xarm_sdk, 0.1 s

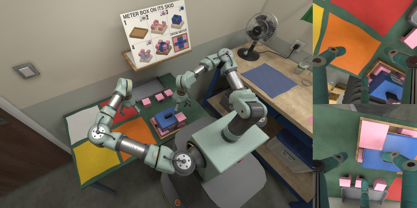R 383 -26 177, 2 1 -100, 37 93 2, 80, tips 0 -48 146, 42 24 147, -42 24 146. L 508 266 179, 0 -1 -100, 86 -51 0, 89, tips 0 53 146, 46 -26 147, -45 -26 147. Base. Camera -45 387 993, 51 -29 -81, -50 -87 0
right.set_servo_cartesian([383.0, -25.5, 176.9, 179.1, 1.2, 158.2])
right.set_gripper_position(480)
right.move_thumb(0.0, -48.3, 146.5)
right.move_index(41.6, 23.7, 146.5)
right.move_middle(-41.9, 24.0, 146.4)
left.set_servo_cartesian([507.8, 265.5, 179.0, 180.0, 0.3, 59.5])
left.set_gripper_position(533)
left.move_thumb(0.0, 52.6, 146.4)
left.move_index(45.9, -26.0, 147.0)
left.move_middle(-45.2, -26.2, 146.7)
base.move(0.0, 0.0, 0.0)

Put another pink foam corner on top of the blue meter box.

right.set_servo_cartesian([403.6, -37.1, 174.6, 179.4, 2.2, 167.2])
right.set_gripper_position(481)
right.move_thumb(0.0, -48.1, 146.5)
right.move_index(41.9, 23.7, 146.5)
right.move_middle(-41.6, 23.7, 146.4)
left.set_servo_cartesian([507.9, 265.6, 178.8, 180.0, 0.3, 59.5])
left.set_gripper_position(536)
left.move_thumb(0.0, 52.1, 146.4)
left.move_index(45.8, -26.1, 147.0)
left.move_middle(-44.7, -26.1, 146.7)
base.move(-0.1, -0.1, 0.0)
